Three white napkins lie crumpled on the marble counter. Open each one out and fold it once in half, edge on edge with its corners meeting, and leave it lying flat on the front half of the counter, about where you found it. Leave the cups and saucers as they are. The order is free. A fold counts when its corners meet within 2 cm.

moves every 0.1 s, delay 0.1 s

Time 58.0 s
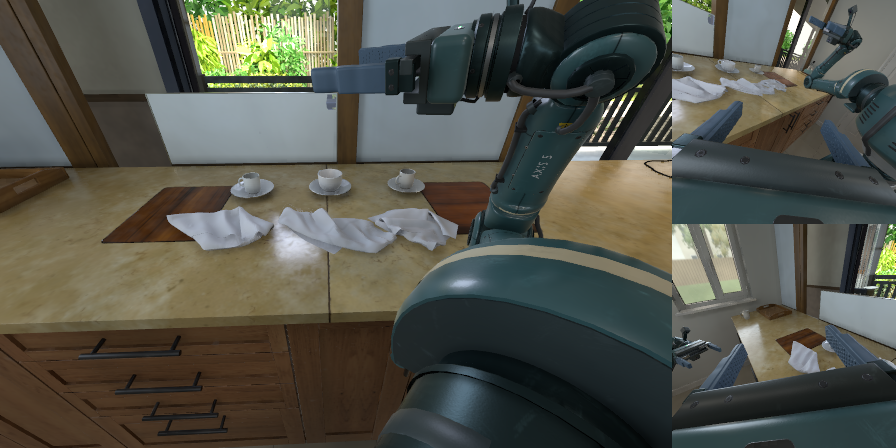C533 R500504340410506543542486590110e568567346 L414553291579506561562487422110e403597208 E453534

hold
R500498500 L500498500
R500492500e500492500 L500492500e500492500
R500485500e499486500 L500485500e500484500
R500479500e500479500 L500479500e500479500
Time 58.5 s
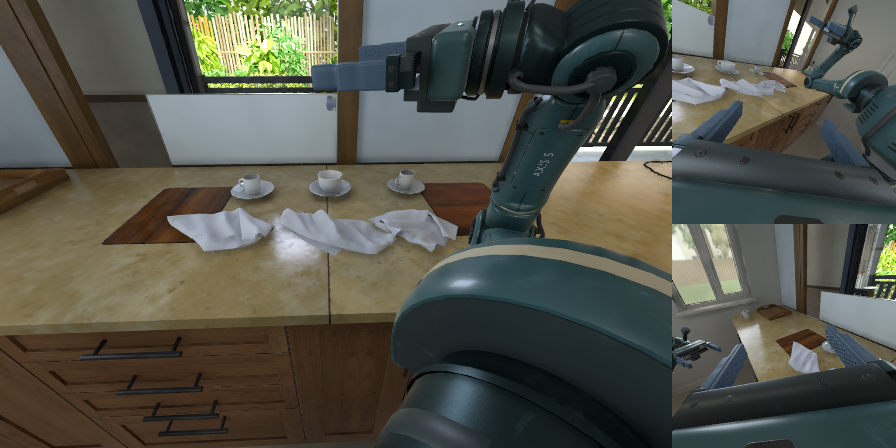C533 R500503340410506543542486590110e569568346 L415552291579506561562487422110e403598208 E453534

R500475500e503474500 L500475500e499477501
R500474500e504473500 L500474500e498476501
R500477500e501477500 L500477500e499478500
R500479500e500479500 L500479500e500479500
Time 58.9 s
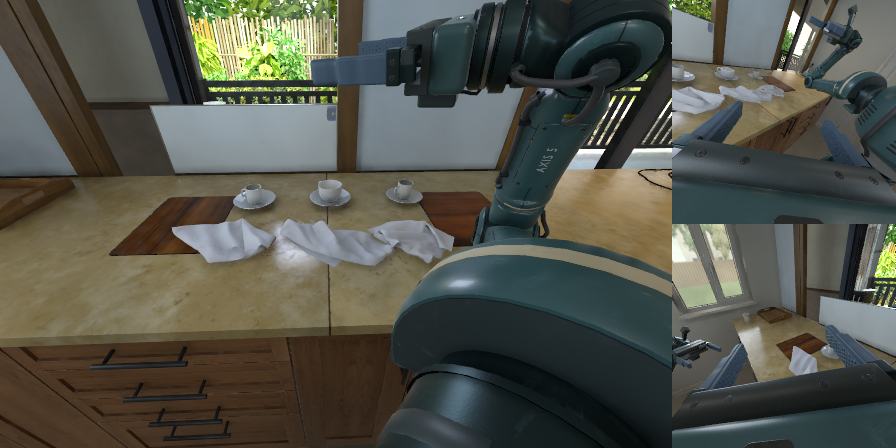C533 R500502340410506543542486590110e570566346 L414551291579506561562487422110e402597209 E453534

R500480500e499481500 L500480500e501480500
R500480500e499481500 L500480500e501480500
R500479500e499480500 L500480500e500479500
R500479500e500479500 L500479500e500479500
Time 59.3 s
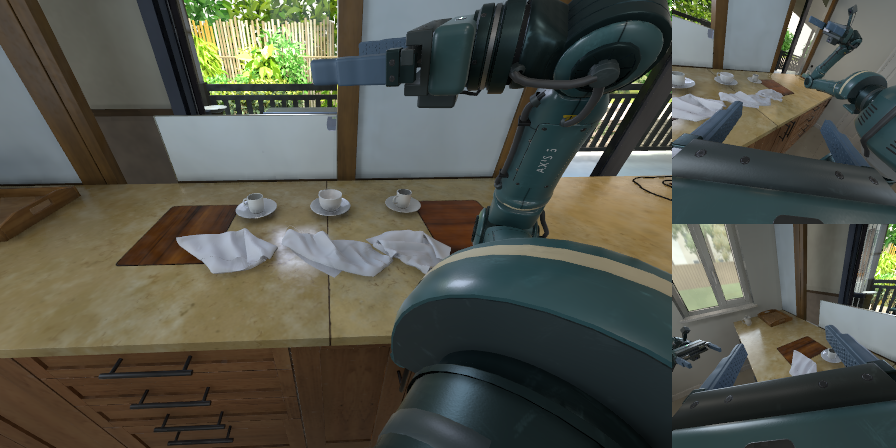C533 R500502340410506543542486590110e570566346 L414551291579506561562487422110e402597209 E453534

R500481500e498482500 L500481500e501480499
R500487500e495489500 L500487500e502483498
R500494500e496496500 L500495500
R500499500
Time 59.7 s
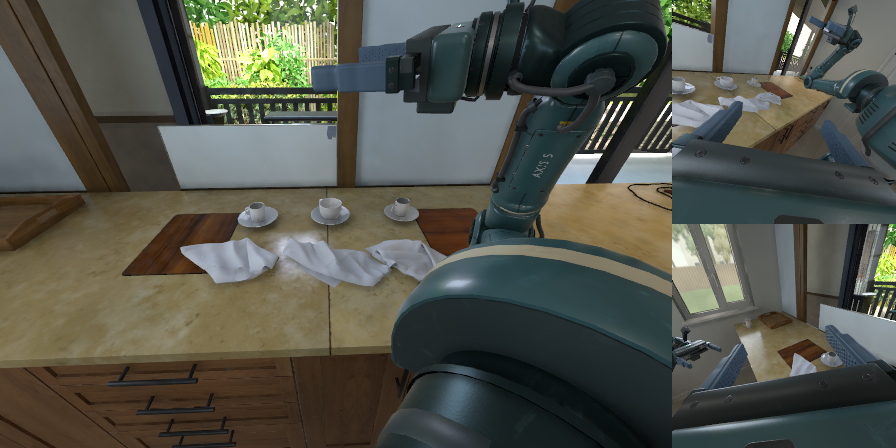C533 R500504340410506543542486590110e569567346 L415553291579506561562487422110e403598208 E453534

hold
hold
hold
R500508504499501498500
R501518509497501496495 L500499500
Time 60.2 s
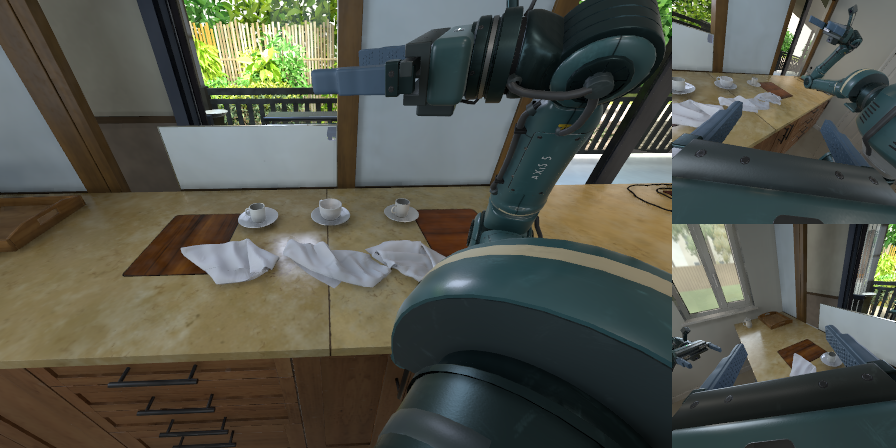C533 R500504341410506543542486590110e568568346 L415553291579506561562487422110e403597208 E453534

R502531515494502493500
R503541520492504491493
R503548522491504489500
R503551524490504488500e505531480
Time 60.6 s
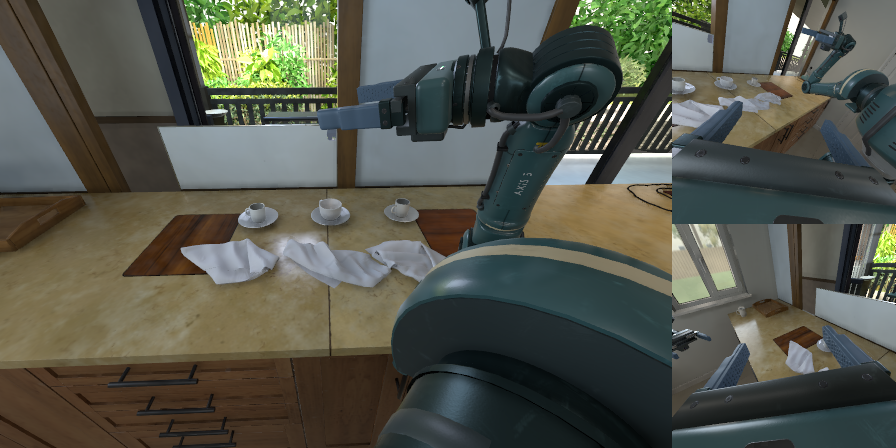C533 R500517347413518545544489589103e564577344 L415553291579506561562487422110e403597208 E453534

R504552524490505488500e517526474
R505552524490505488495e519522472
R505552524490505488500e513519475
R504552524490504488500
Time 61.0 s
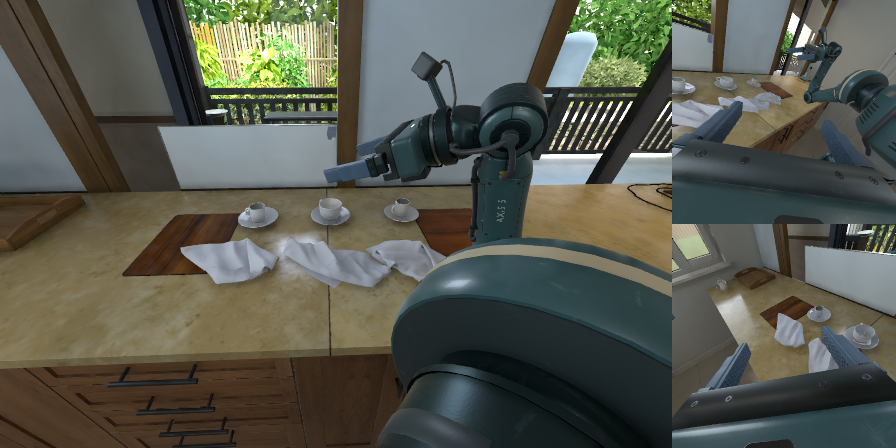C533 R502542359422542546549494587098e570591331 L414553291579506561562487422110e403597208 E453534

R504552523490504488500
R505551523490505489495
R505550523490505489500
R505550523490505488500
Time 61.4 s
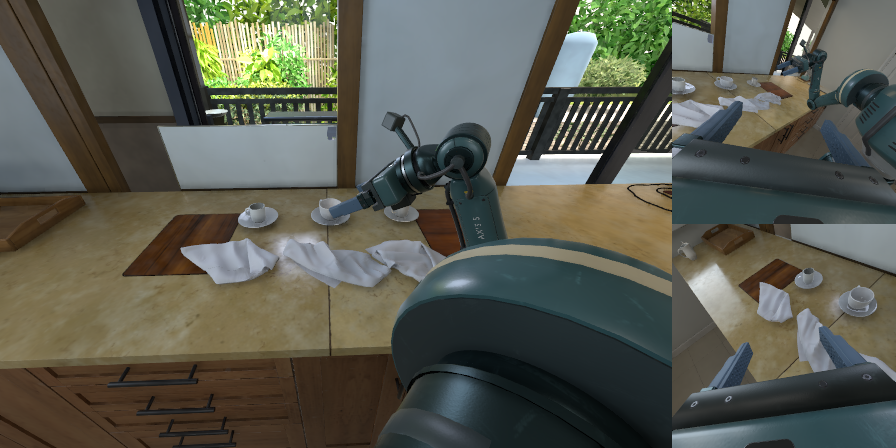C533 R504566369434562543554498584093e573596323 L415553291579506561562487422110e403597208 E453534

R505551523491504488500
R505550522491504488495
R505550522490505488500
R505550523490505489500
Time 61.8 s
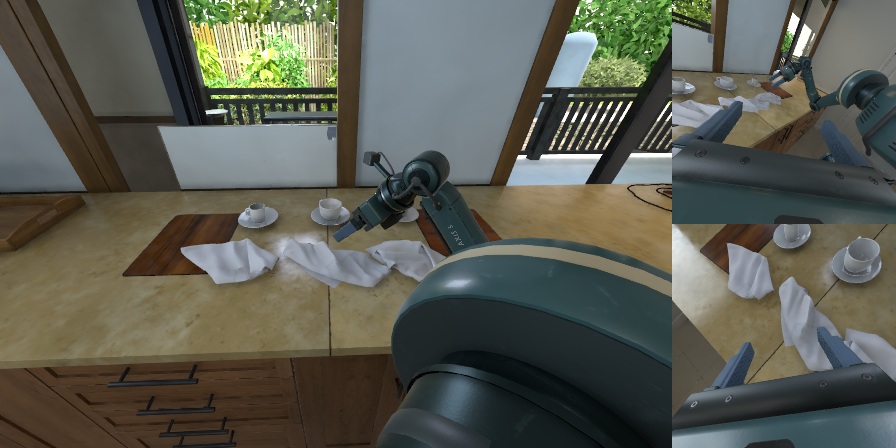C533 R506588380450579537559500581088e576594322 L415553291579506561562487422110e403597208 E453534

R505550523491504489500e497495508
R505549522491504489500e494495511
R504547520491504490500e492496512
R504543517493504491497e491498511
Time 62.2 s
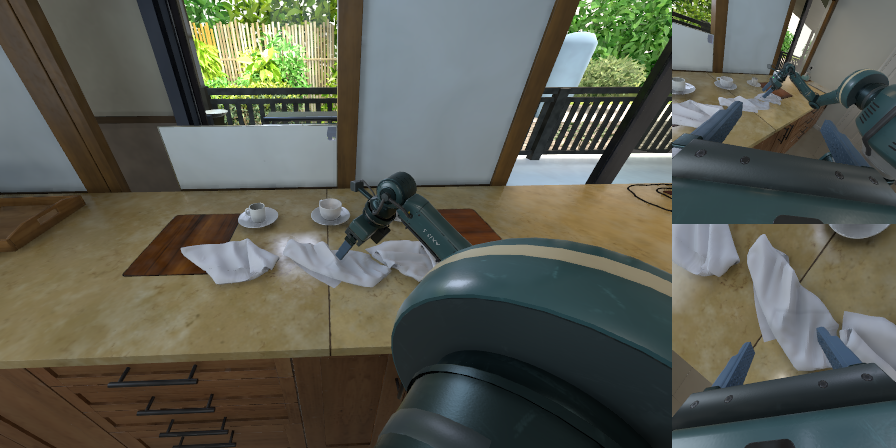C533 R508611390467591527564501577088e573592327 L415553291579506561562487422110e403597208 E453534

R502535511496502494500e492501506
R501528506498501497500
R500523503499501499500
R500520500
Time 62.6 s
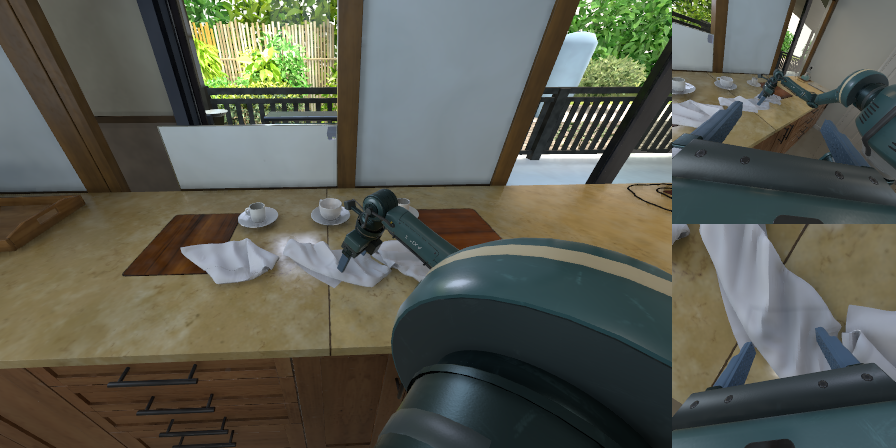C533 R509626394476594522567500575085e571593328 L415552291579506561562487422110e403597208 E453534

R500514500
R500509500
R500504500
hold
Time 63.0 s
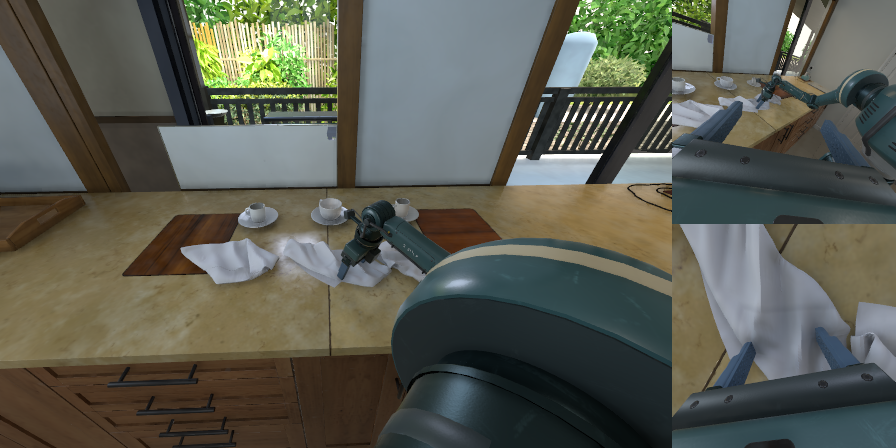C533 R509631394476594522567500574085e571595327 L415553291579506561562487422110e403597208 E453534

hold
R497501502
R494501505
R490501511500501500500
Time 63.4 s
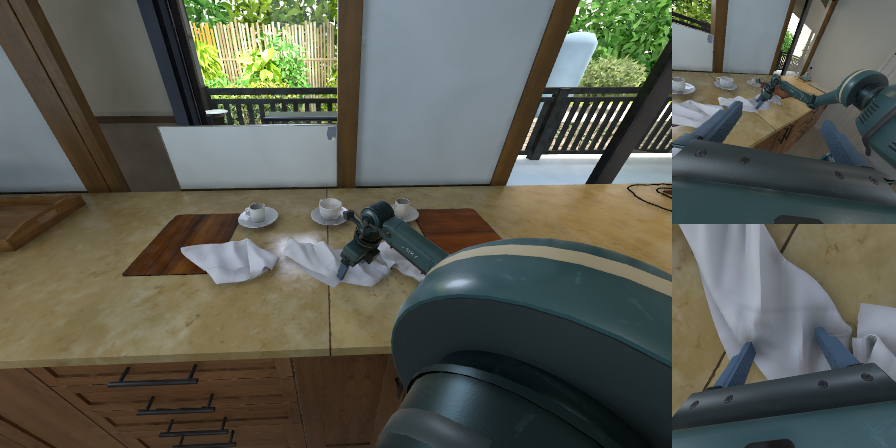C533 R508631395476594522567500574085e570594328 L415553291579506561562487422110e403597208 E453534

R485501517500502500500
R482501520500503500500
R480501521500503500500e473501514
R479501522500503500500e471500514
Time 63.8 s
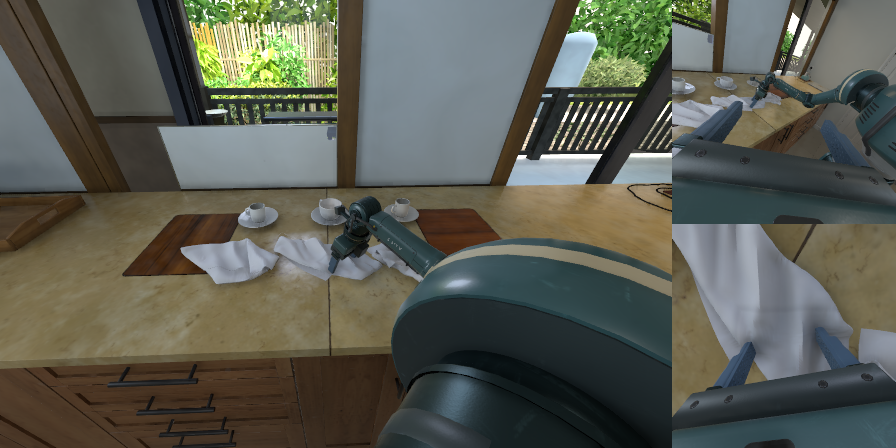C533 R500631403477595523570500572085e560594334 L415553291579506561562487422110e403597208 E453534

R480501522500503500500e471498514
R480501522500503500500
R479501522500503501500
R479501522500503501500
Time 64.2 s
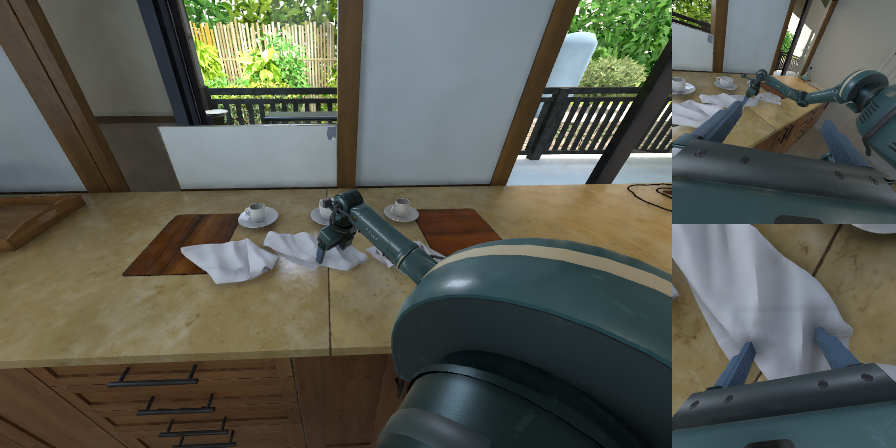C533 R492631412478595523572500569085e550593339 L415553291579506561562487422110e403597208 E453534

R480501522500503500500
R481501521
R482501520501502500500
R486501515501502501500
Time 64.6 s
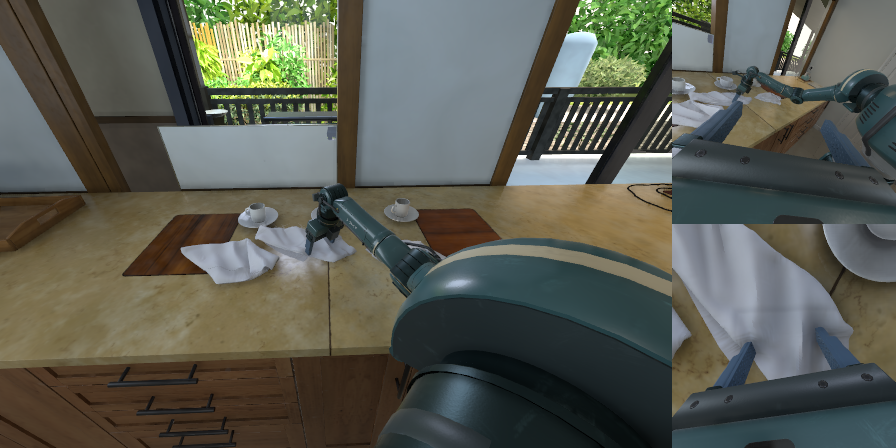C533 R484631421479595524575500566085e537588344 L415553291579506561562487422110e403597208 E453534

R491499509500502501493
R499492504
R504482500500500500490
R508469497501500500492e509498502
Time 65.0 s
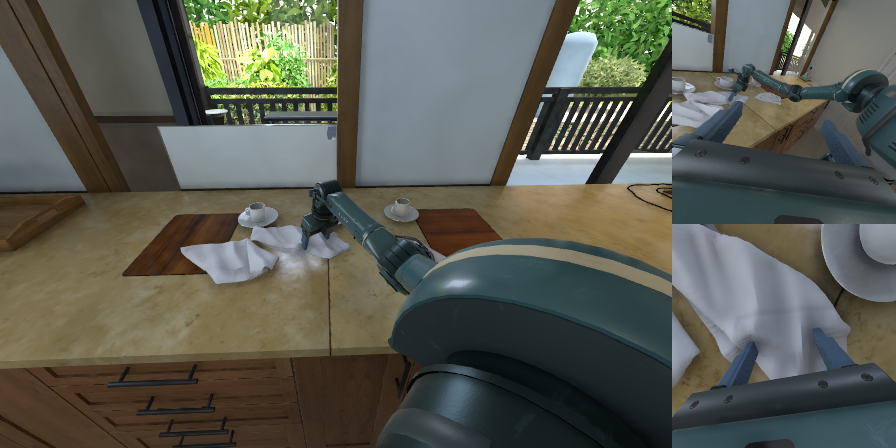C533 R481629424479595525576500564074e531585346 L415553291579506561562487422110e403597208 E453534

R510461496
R509466496500500500500
R507476497
R503488499
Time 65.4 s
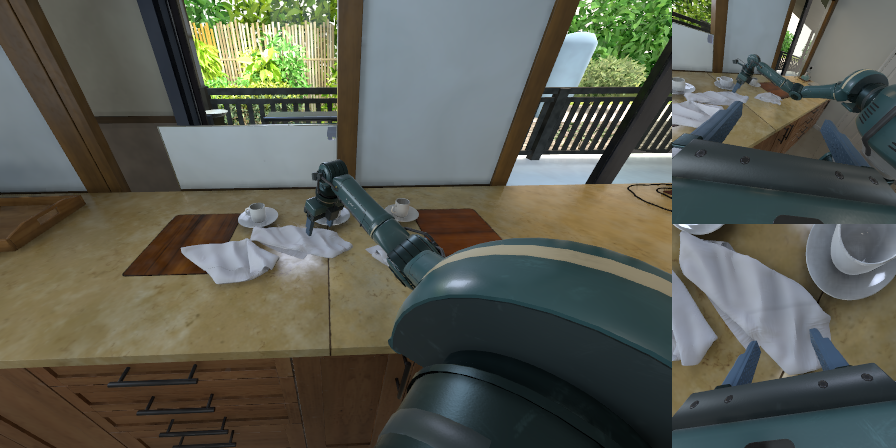C533 R485614422479594525576500564070e536582348 L415553291579506561562487422110e403597208 E453534

R501496500
hold
hold
R506500498500501500494
R514500495500502500488
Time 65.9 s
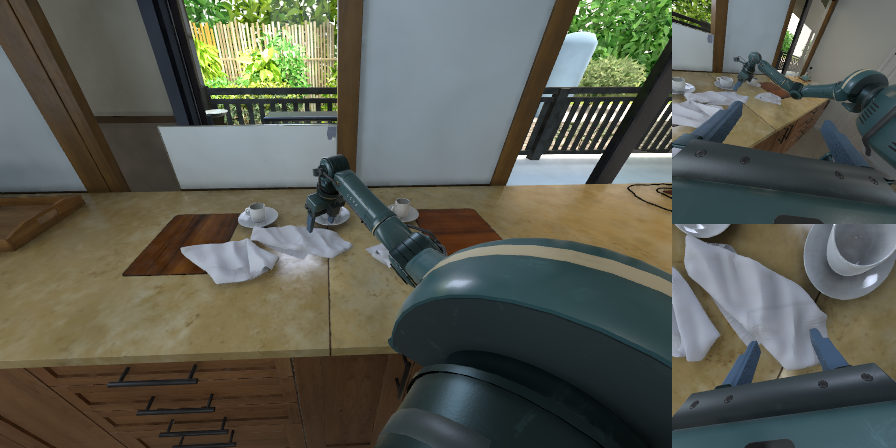C533 R486612422479595525577500564070e537582348 L415553291579506561562487422110e403597208 E453534

R524500491500503500500
R534500488500504500494e530509490
R543499485500505500500e538510486
R549499483500506500494e544507483
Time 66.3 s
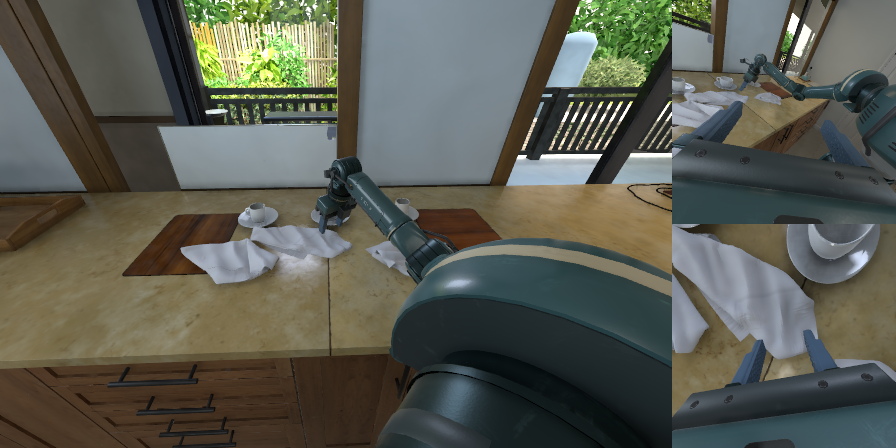C533 R496612419480594526579500561052e546585345 L415553291579506561562487422110e403597208 E453534

R551500482500507500500e544505480
R551499482500507500494e540505477
R552499482500507500500e536505475
R551500482500507500495e531506474
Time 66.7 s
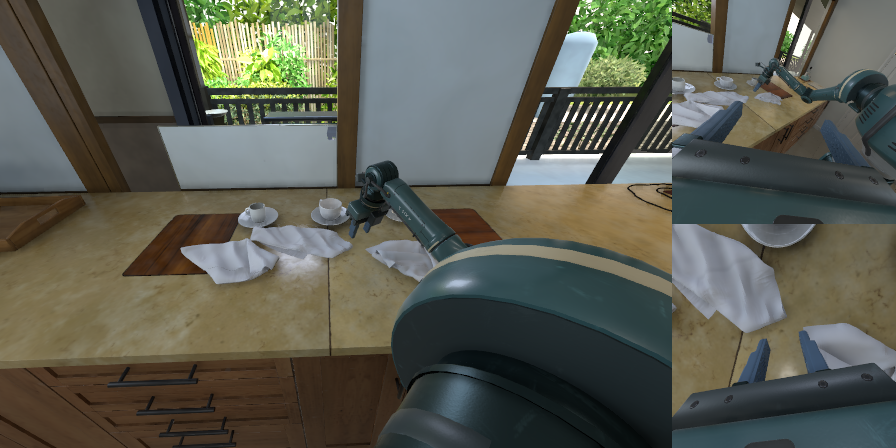C533 R520612410483594529586500552040e569588334 L414553291579506561562487422110e403597208 E453534

R552500482500507500500e526508473
R552501482499507500496e521510472
R551504483499507500500
R551507484500507500495
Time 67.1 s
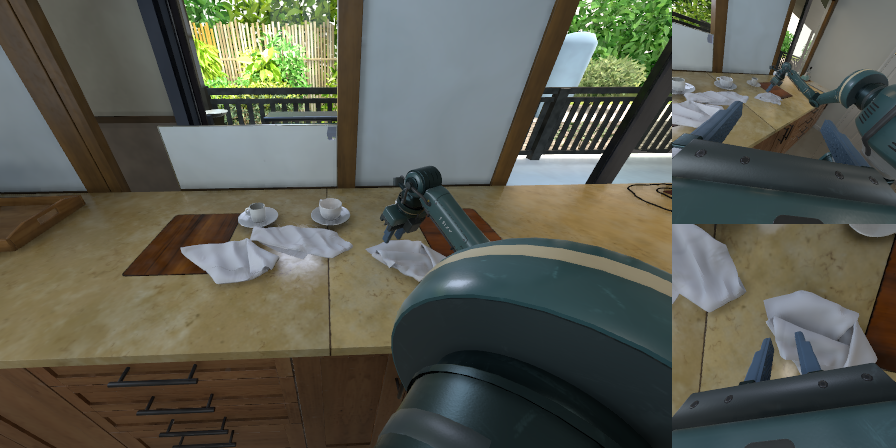C533 R540611404485594531590500544031e577591325 L415553291579506561562487422110e403597208 E453534

R551511486500507500500
R550515488499507500500
R545516490499507499500
R537515492500506499500e503506483
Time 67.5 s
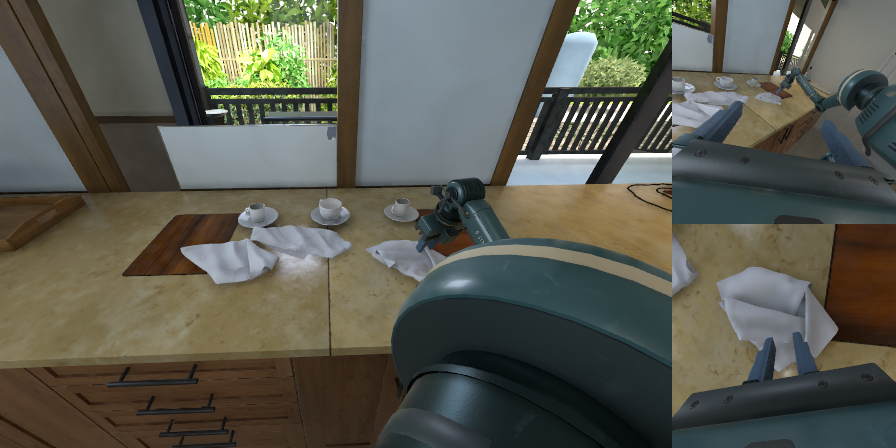C533 R565616397488594532594501533026e584595311 L415552291579506561562487422110e403597208 E453534

R527511495500504500500e501505489
R517507497500502500500
R508504498
hold
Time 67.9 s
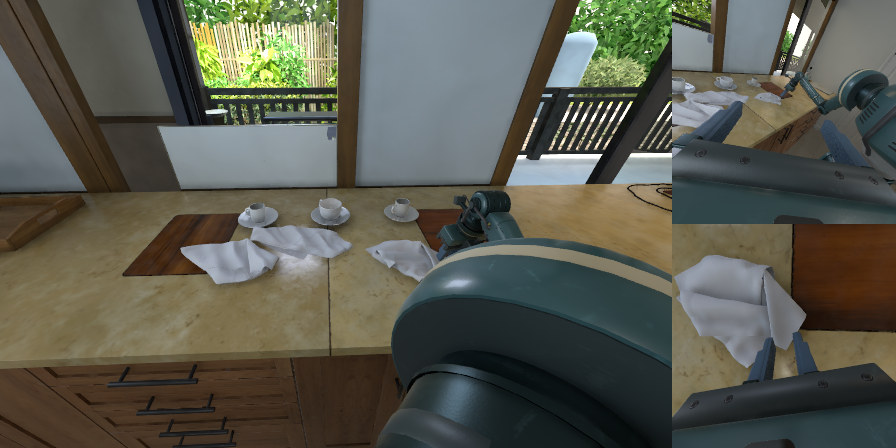C533 R575620396490594533596501528026e585596307 L415553291579506561562487422110e403597208 E453534

hold
hold
R498505499500499500500
R496511497500498500500
